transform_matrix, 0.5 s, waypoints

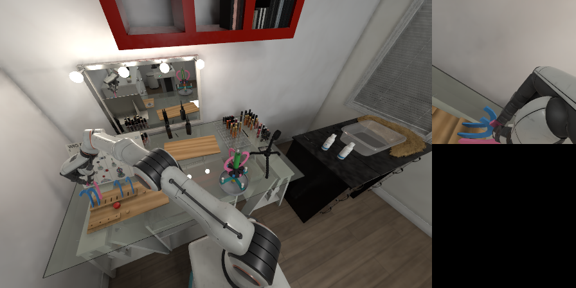R 628 619 212, 2 10 -99, 6 99 10, 0, tips 21 55 176, 23 75 178, 9 64 89, -15 60 80, -31 59 73. Base. Camera 20 131 873, 68 -25 -69, -34 -94 0
matrix: -0.998 0.060 0.022 0.628 0.062 0.993 0.098 0.619 -0.016 0.099 -0.995 0.212; gripper: 0.000; thumb: 0.021 0.055 0.176; index: 0.023 0.075 0.178; middle: 0.009 0.064 0.089; ring: -0.015 0.060 0.080; little: -0.031 0.059 0.073
base: 0.000 0.000 0.000

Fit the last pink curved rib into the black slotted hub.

matrix: -0.976 0.215 0.042 0.600 0.218 0.971 0.094 0.582 -0.020 0.101 -0.995 0.250; thumb: 0.025 0.084 0.164; index: 0.029 0.047 0.165; ring: -0.015 0.061 0.080; little: -0.030 0.059 0.073
